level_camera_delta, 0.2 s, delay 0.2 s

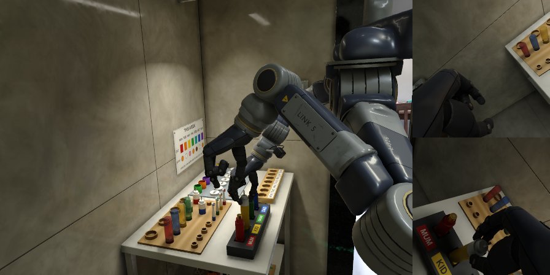R 98 411 868, 0 100 -1, -99 0 -15, 19, tips 15 29 124, 24 64 125, 7 63 125, -10 43 56, -22 42 51. L 27 242 595, 0 100 0, 93 0 -37, 14, tips 15 -27 124, 15 -67 126, 6 -44 74, -10 -40 66, -21 -39 60. Base. Camera 545, -1 23 97, 100 6 0

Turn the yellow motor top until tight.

R500500499501570500485t505528490i497486495m499485494r500500500l500500500 L499501499t500501500i500500500m500500500r500500500l500500500 B500500500
